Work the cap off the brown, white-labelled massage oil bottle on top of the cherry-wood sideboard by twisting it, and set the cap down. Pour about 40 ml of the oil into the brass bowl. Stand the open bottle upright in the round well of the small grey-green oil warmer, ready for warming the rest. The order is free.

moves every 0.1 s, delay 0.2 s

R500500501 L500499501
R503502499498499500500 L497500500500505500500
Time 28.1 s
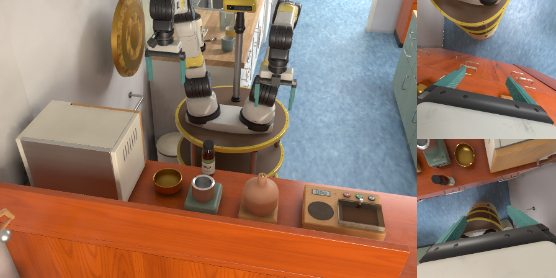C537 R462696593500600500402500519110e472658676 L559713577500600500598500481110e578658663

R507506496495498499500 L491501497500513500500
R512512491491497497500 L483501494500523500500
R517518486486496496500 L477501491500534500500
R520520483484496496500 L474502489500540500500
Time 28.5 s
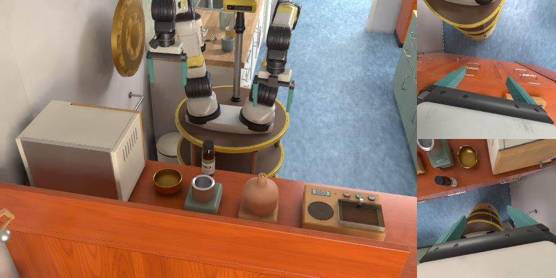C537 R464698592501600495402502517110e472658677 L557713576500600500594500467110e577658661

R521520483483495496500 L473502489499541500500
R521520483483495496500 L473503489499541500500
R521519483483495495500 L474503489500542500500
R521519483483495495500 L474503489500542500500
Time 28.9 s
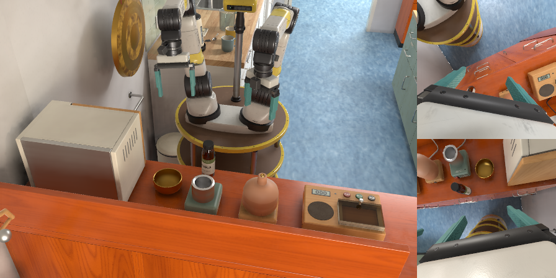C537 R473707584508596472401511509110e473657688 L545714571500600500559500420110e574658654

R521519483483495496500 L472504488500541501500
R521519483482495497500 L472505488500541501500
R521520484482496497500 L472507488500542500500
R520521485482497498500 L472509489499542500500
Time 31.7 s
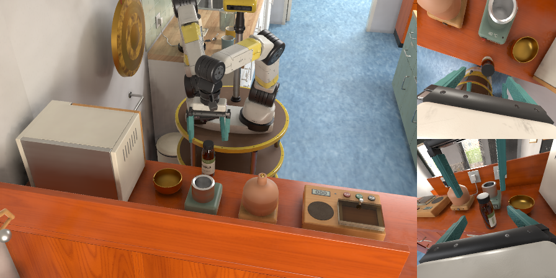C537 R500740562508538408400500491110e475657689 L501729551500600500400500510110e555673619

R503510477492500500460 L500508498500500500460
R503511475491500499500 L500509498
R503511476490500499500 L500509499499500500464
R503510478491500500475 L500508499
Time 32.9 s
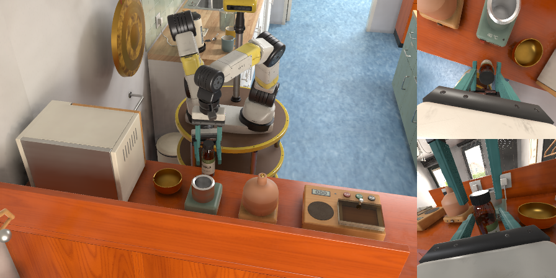C537 R502749541509514401400500491066e474665650 L501737548500600500400500510060e556674618

R500499501500500500460 L500500501500500500461
hold
hold
R500499501500500500460
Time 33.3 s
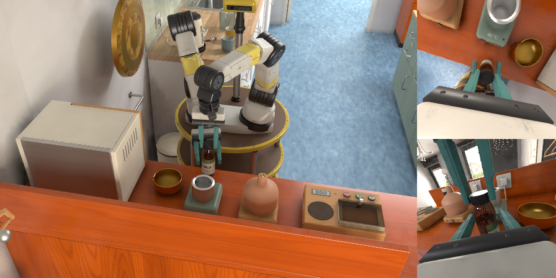C537 R502749541509514401400500491066e474665650 L501736548500600500400500509037e555675618

R500499501500500500490
R500499501500500500490
R500499501500500500490
hold
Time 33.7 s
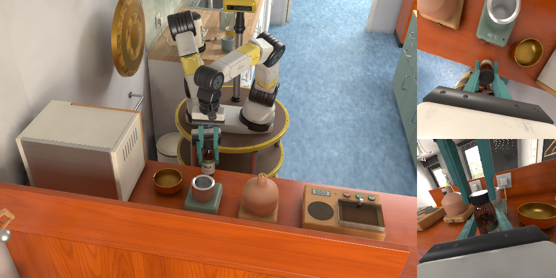C537 R502749541509514401400500491047e474665650 L501736548500600500400500509037e555675618

hold
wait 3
L501500501500477500500
L501499501500454500500
L500499501500445500500
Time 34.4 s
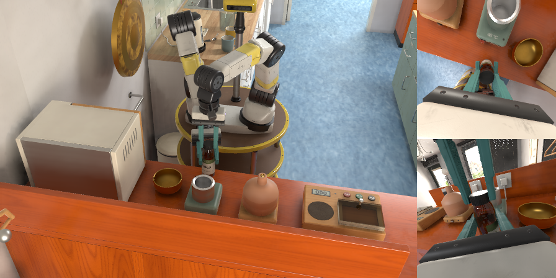C537 R502749541509514401400500491047e474665650 L501736548500600500400500505037e555675618

L501499502500444500500
L501499502500444500500
L501499502500445500500
L501499501500445500500
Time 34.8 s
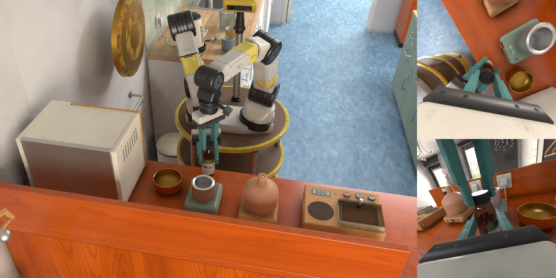C537 R502749541509514401400500491047e474665650 L501736548500600500428500430037e553673620

L501499501500445500500
L501499501500445499500
L501499502500445499500
L501499502500445500500
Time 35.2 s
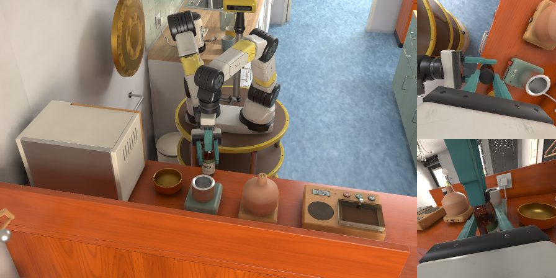C537 R502749541509514401400500491047e474665650 L501736548500600500504500400037e550672622

L501499502500445500500
L501499502500445500500
L501499502500446499500
L501499502500446499500
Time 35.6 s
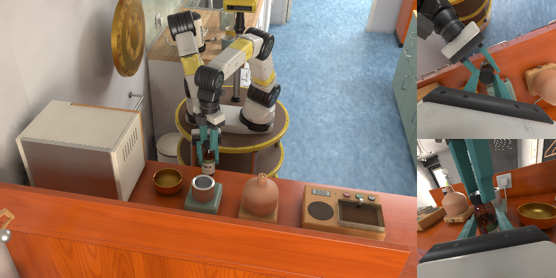C537 R502749541509514401400500491047e474665650 L501736548500600500577500436037e546672624

L501499502500445500500
L501499502500445500500
L501499502500445500500
L501499502500445499500
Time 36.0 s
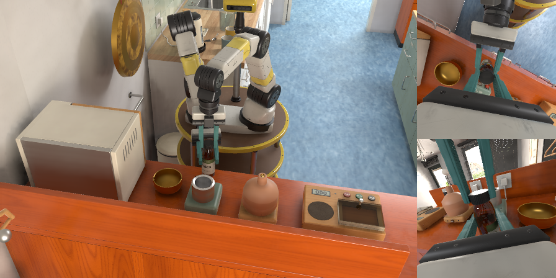C537 R502749541509514401400500491047e474665650 L501736548500600500599500514037e543671626

L501499502500445499500
L500499502500445500500
L500499502500445500500
L501499502500445500500
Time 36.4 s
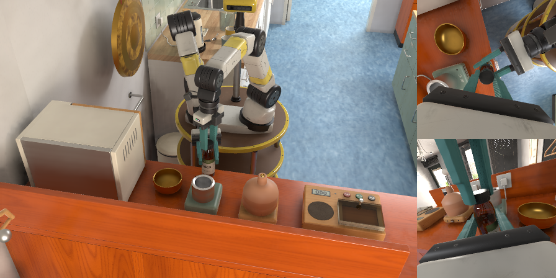C537 R502749541509514401400500491047e474665650 L501736548500600500556500583037e540671628

L501499502500445500500e485503503
L501499502500445499500
L500499501500450499500
L500497501500469500500
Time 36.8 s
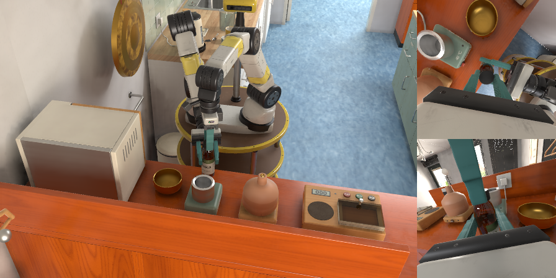C537 R502749541509514401400500491047e474665650 L501736548500600500476500597037e535672630

L501495501500489500500
hold
L501498501
hold
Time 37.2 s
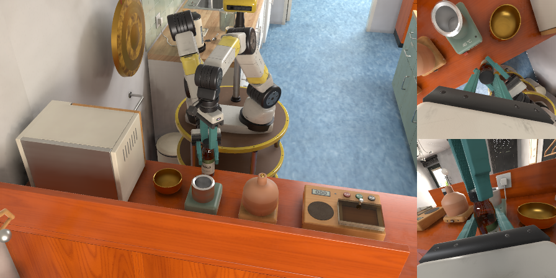C537 R501749541509514401400500491047e474665651 L501734548500600500441500581037e532672631

hold
L501492502
L503484501
L513483499
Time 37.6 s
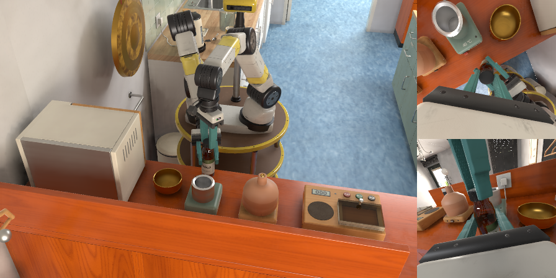C537 R501749541509514401400500491047e474665651 L501734548500600500441500581037e532673631

L526488498
L537495496
L543502495
L546506494
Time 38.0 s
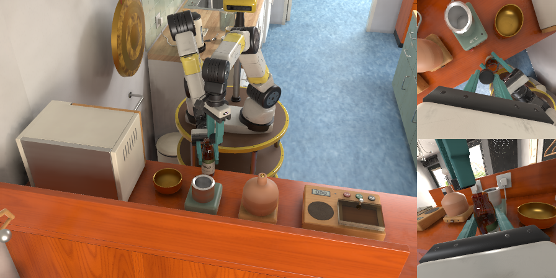C537 R501749541509514401400500491047e474665651 L508728547500600500442500581037e535672631

L545509494
L540518495
L533528497
L521537498
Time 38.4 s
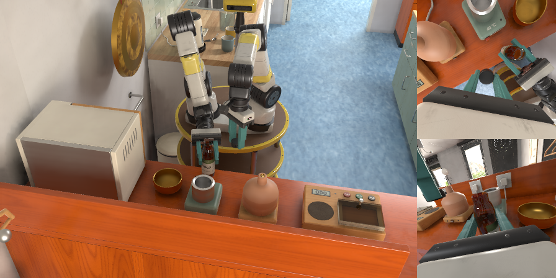C537 R502749541509514401400500491047e474665651 L528732544500600500441500581037e543669631

L510542500
L503545501
L501544501
L500539501
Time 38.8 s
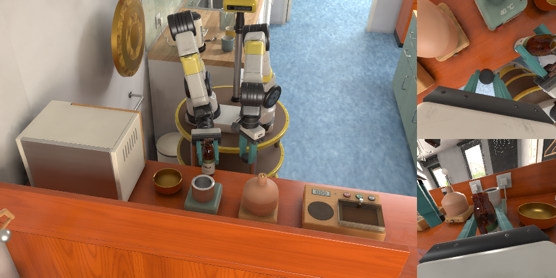C537 R502749541509514401400500491047e474665651 L536749543500600501442500581037e546669630

L500533501
L500524501
L500515501
L500508502
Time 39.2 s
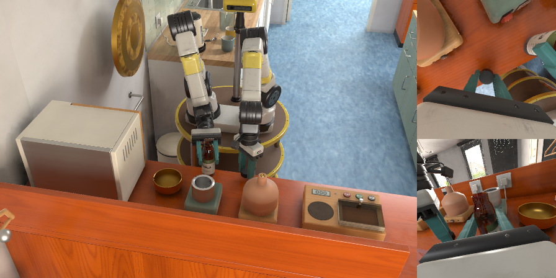C537 R502749541509514401400500491047e474665651 L536766543500600501441500581037e544671627

L500505501
hold
hold
L500499501
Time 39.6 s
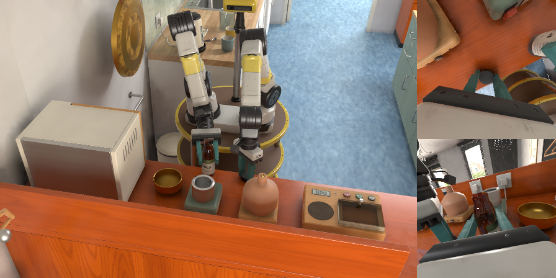C537 R502749541509514401400500491047e474665650 L536769543500600500442500581037e543672626

hold
hold
hold
R500493501 L500500501500500500523
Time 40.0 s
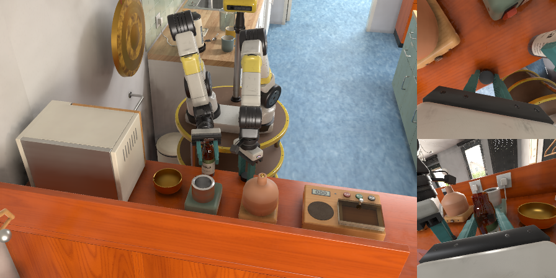C537 R502749541509514401400500491047e474665651 L536769543500600500442500581037e543672626

R500487501
R498483503
R495481504 L500500502
R493485504
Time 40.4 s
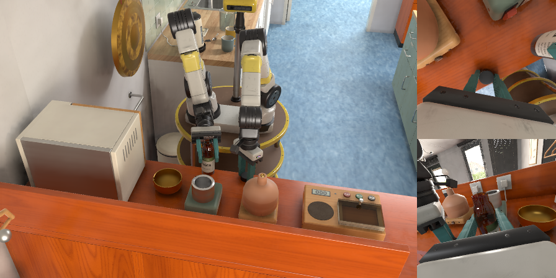C537 R501746541509514401400500491047e474664653 L536769543500600500442500581037e543672626

R494490504
R497495503
hold
hold
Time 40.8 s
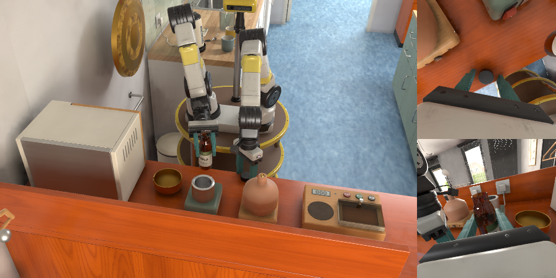C537 R499740542509514401400500491047e473662660 L536769543500600500442500581060e543672626

R496500501503500500500 L500491501
R491502502507500499500 L500482501
R484504503513500499500 L501471502
R479506504517500498500 L502464505
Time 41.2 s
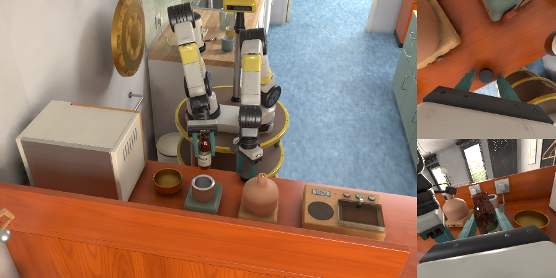C537 R497741542509517402400501491047e473661662 L535767543500600500441500581060e543671626

R477506505518500498500 L505465514
R477507505518500498500 L509471523
R478508505519501499500 L511476529
R479508505519502499500 L512478533500500500500
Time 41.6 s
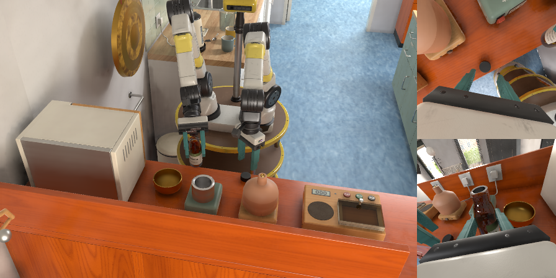C537 R488744544510541409400506492047e472659671 L537753547500600500441500581060e546668632

R480508505519503500500 L513479534
R481509505518504501500 L512480533
R484510504518505501500 L511482530
R485511504518506502500 L510484527
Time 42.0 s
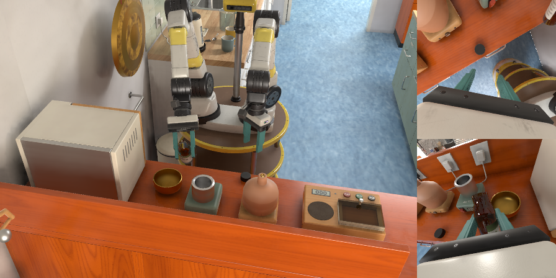C537 R479748545507565424400508497047e470659673 L542744561500600499441501581060e556661645

R485510504518506502500 L508488520
R485510504517506502500 L505492514
R487509504516505502500 L502496507
R489507504514504502500 L501498503
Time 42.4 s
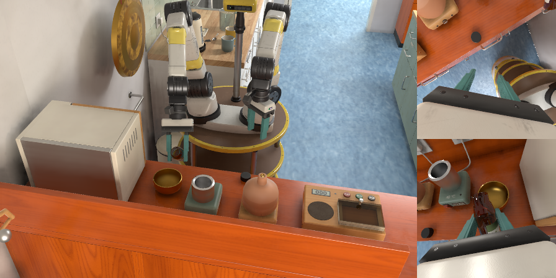C537 R472753546500583444400505508047e470660667 L546738570500600499441501581060e567658655

R492505503510503502500
R495503503506503501500
hold
R499499502501500500500
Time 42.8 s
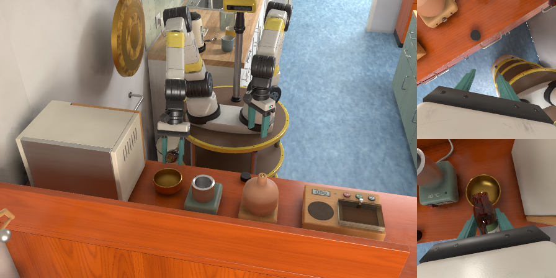C537 R468757547495592461401500514047e470663658 L546737571500600500441500581060e569658657

R500499501
hold
hold
hold
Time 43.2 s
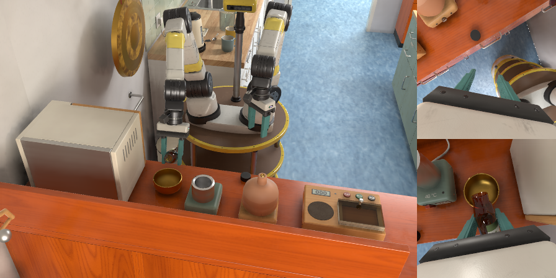C537 R467757548494592462401500515047e470664657 L546737571500600500441500581060e568658656

R501499501505500499500
R501500502511500499500
R501501502515500498500
R501501503516500498500
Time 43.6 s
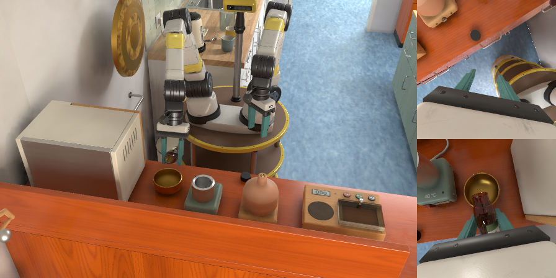C537 R467757548495594467401500515047e470664655 L546737571500600500441500581060e568658656

R501500504516500498500
R501500505515500497500
R501499505514500497500
R500498504512500498500
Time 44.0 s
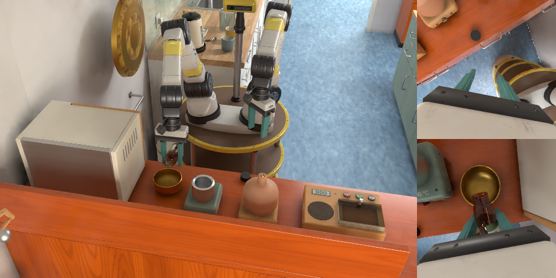C537 R468758549498599490401500515047e469670643 L546737571500600500441500581060e568658657

R500498503509500499500
R500498502506500500500
R500497501504500500500
R501497501503500500500
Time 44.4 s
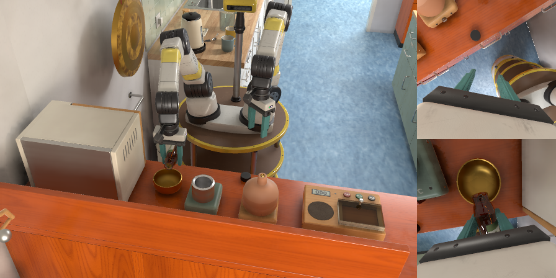C537 R468757550501600506401500515047e468676634 L546737571500600500441500581060e569658657

R501498502502500499500
R500498502502500499500
R499498501502500500500
hold
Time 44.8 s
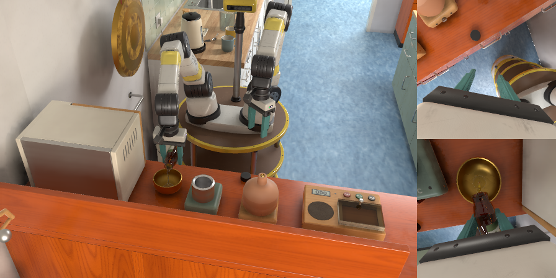C537 R468757550502599511401500515047e469678631 L546737571500600500441500581060e569658657

R501498502501500500500
hold
R500498501501500500500
hold
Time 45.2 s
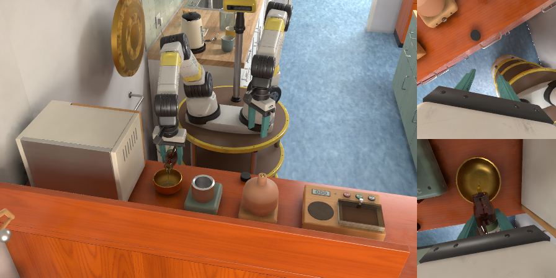C537 R468756550502599513401500515047e469679629 L546737571500600500441500581060e569658657

hold
hold
hold
hold
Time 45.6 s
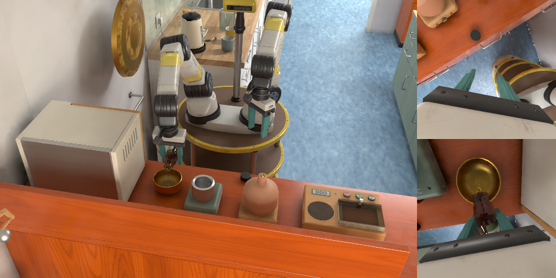C537 R468756550502599513401500515047e469680629 L546737571500600500441500581060e569658657

R501499502501500500500
hold
R500499501
hold
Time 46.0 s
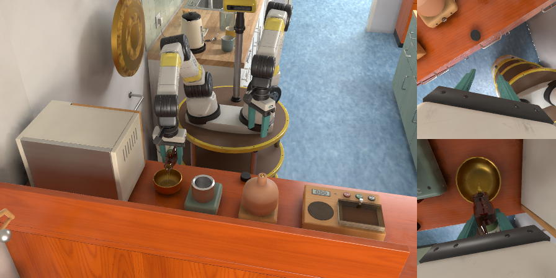C537 R468756550502599514401500515047e469680629 L546737571500600500441500581060e569658657

hold
hold
hold
hold
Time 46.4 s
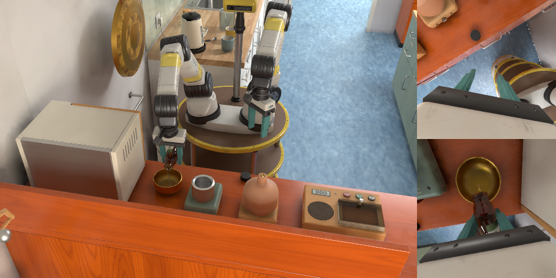C537 R468756550502599514401500515047e469680628 L546737571500600500441500581060e569658657

hold
hold
hold
hold
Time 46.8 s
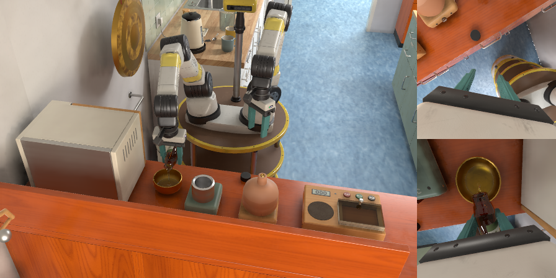C537 R468756550502599514401500515047e469680628 L546737571500600500441500581060e569658657

hold
hold
hold
R500499501499500500500
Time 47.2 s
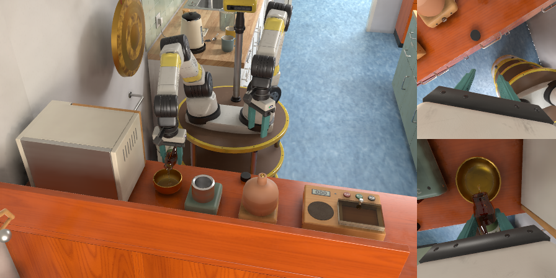C537 R468756550502599514401500515047e469680628 L546737571500600500441500581060e569658657

R500501501495500500500
R500503500491500501500
R500503499486500502500
R500502498483500503500
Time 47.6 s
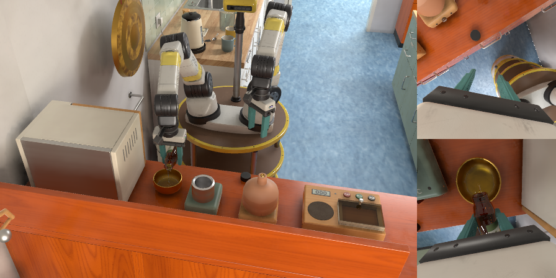C537 R468757550501600509401500515047e469679630 L546737571500600500441500581060e569658657

R499498498482500503500
R499496498483500502500
R500496499486500502500
R500498500490500502500
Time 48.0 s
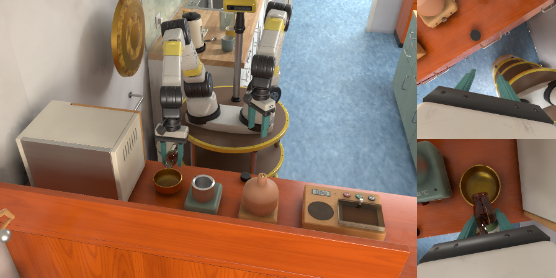C537 R468758548497599484401500515047e469670643 L546737571500600500441500581060e568658656

R501498500494500501500
hold
R500499502
hold
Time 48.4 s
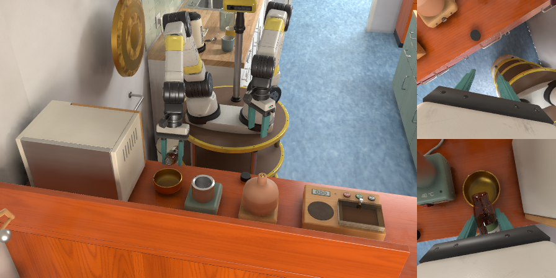C537 R468757548495596471401500515047e469666651 L546737571500600500441500581060e568658656

R501498501
R504492498497499500500
R507485495493498499500
R512475492488496499500
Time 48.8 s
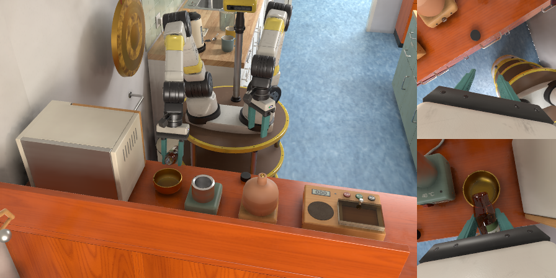C537 R468757548495596471401500515047e469666652 L546737571500600500441500581060e568658656

R515467489485495499500
R517464487483495498500
R517464487483495498500
R517464487483495499500
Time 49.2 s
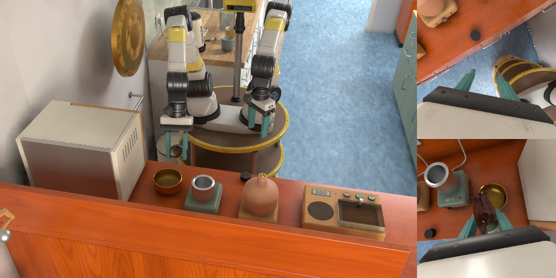C537 R473746543499588453400504509047e470663659 L546737571500600500441500581060e568658656

R517464486483495499500
R517467483482495499500
R517471481482495499500
R516476477482495499500
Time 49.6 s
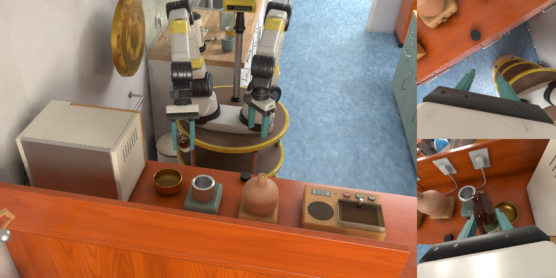C537 R481730536505573432400506500047e471660668 L546737571500600500441500581060e568658656

R516480473482496499500
R516486469482496500500
R517489467482496500500
R516493465482496500500
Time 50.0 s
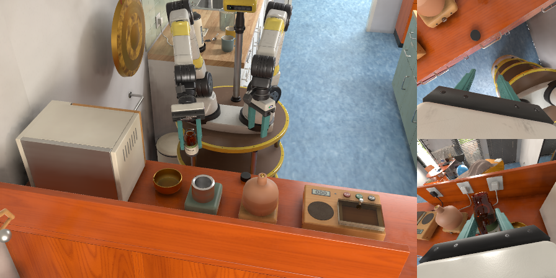C537 R488721525511552416401506491047e472660668 L546737571500600500441500581060e568658656

R515495464482497500500
R514496466484497500500
R513496471486498500500
R509496479489498500500
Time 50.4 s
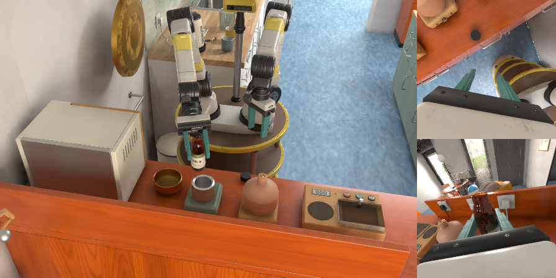C537 R495718509516529406401503484047e473663656 L546737571500600500441500581060e568658656

R507497487492499500500
R503498495
hold
R499499501
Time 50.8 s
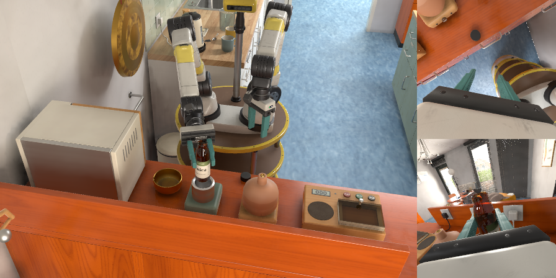C537 R498717500518515403402500482047e474668646 L546737571500600500441500581060e569658657

hold
hold
hold
hold
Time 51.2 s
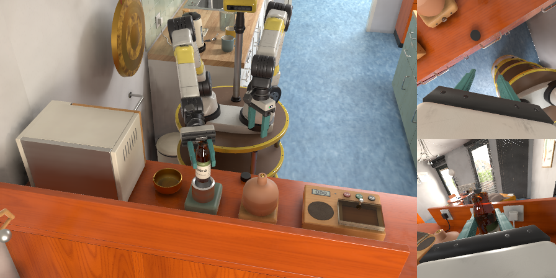C537 R498717500518515403402500482047e474668645 L546737571500600500441500581060e568658657

hold
hold
R499504501
R499511502499500500500
